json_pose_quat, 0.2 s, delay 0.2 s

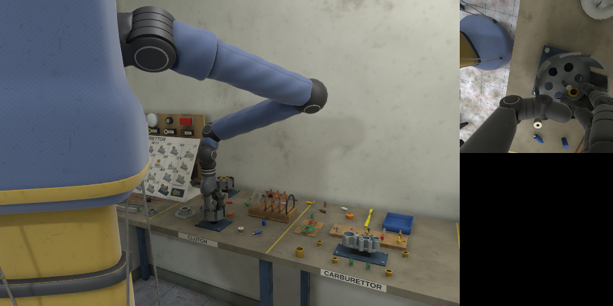R 454 -371 67, -2 -2 -100, 90 -43 -1, 22, tips 0 32 124, 15 95 174, -15 58 176. Base. Camera -858 -369 632, 97 -7 -22, -8 -100 -4
{"arm": {"position": [0.454, -0.371, 0.067], "rotation": [0.002, 0.846, 0.533, -0.014], "gripper": 0.022, "thumb": [0.000, 0.032, 0.124], "index": [0.015, 0.095, 0.174], "middle": [-0.015, 0.058, 0.176]}, "base": [0.000, 0.000, 0.000]}

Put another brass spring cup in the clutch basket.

{"arm": {"position": [0.453, -0.371, 0.069], "gripper": 0.024, "thumb": [0.000, 0.031, 0.122], "index": [0.015, 0.096, 0.175], "middle": [-0.015, 0.059, 0.178]}}
